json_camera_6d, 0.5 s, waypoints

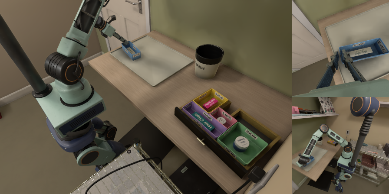R -147 -385 1254, 63 28 73, 49 58 -65, 16. Base. Camera 712, -7 -68 -73
{"arm": {"position": [-0.147, -0.385, 1.254], "rotation": [0.606, -0.763, -0.224, 0.491, 0.580, -0.650], "gripper": 0.016}, "base": [0.000, 0.000, 0.000]}

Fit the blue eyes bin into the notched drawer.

{"arm": {"position": [-0.147, -0.385, 1.254], "rotation": [0.606, -0.763, -0.223, 0.491, 0.580, -0.650], "gripper": 0.000}, "base": [0.000, 0.000, 0.000]}
